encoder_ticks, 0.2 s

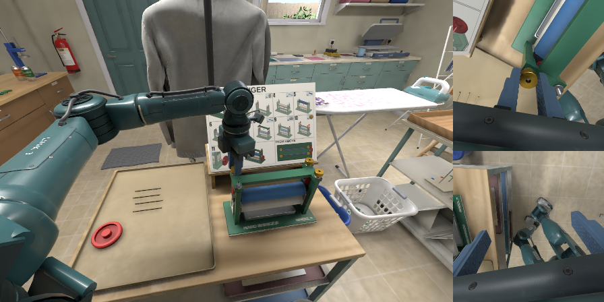R joints 123 71 -94 121 -66 107 -83, 337 -300 347, 0 0 -100, -69 -72 0, 110. L joints 91 37 -87 95 91 -93 -162, 485 152 211, 1 0 -100, -66 -75 0, 22. Torso joints 419. Base. Head 21 36. Camera 111 32 562, 75 29 -59, 36 -93 0
3446,2856,979,3421,1294,3271,1102,110,3083,2464,1060,3131,3082,985,200,22,419,0,0,2048,2291,2463

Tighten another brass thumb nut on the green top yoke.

3446,2856,979,3421,1294,3271,1102,110,3083,2464,1060,3131,3082,985,202,0,419,0,0,2048,2291,2463
